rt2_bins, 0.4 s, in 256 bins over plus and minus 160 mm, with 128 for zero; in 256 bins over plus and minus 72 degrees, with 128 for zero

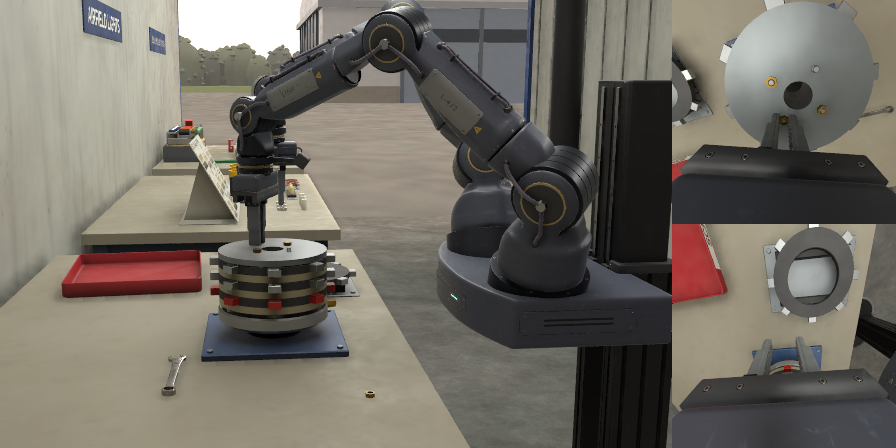R 488 -297 1038, 0 1 -100, -100 0 0, 33. L 518 -72 1001, 0 0 -100, 36 93 0, 12. Base. Camera 520 1378 1289, -10 -98 -18, -99 10 0

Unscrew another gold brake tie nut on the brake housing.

0 128 128 128 128 128 128 178 128 128 128 128 127 217 237 128 128 128
